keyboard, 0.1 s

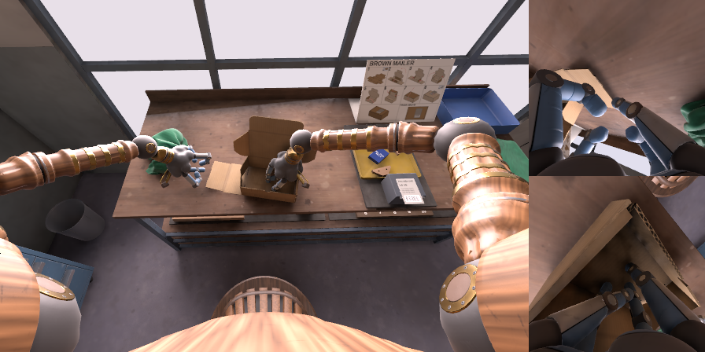R 58 880 507, -25 97 1, -96 -25 14, 0, tips 0 29 160, 30 6 189, -1 37 190, -31 3 186. L -279 867 560, 47 85 23, -84 51 -18, 14, tips 0 0 178, 34 0 132, 0 -34 132, -34 0 132. Base. Head -2 59. Camera 909, 0 85 52, 100 0 0

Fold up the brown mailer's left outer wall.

L> f2 w1 x1
